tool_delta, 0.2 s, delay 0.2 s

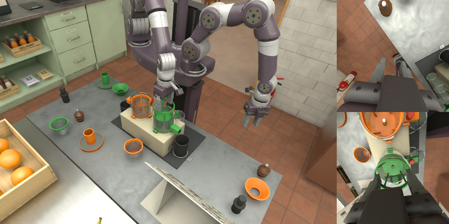R 9 645 734, -1 100 1, 62 0 78, 71. L 414 705 694, 1 100 0, -100 0 -8, 42. Base. Camera 903, 3 68 73, 100 -4 0

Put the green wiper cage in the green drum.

R499500511500499500507 L500500500 B500500500
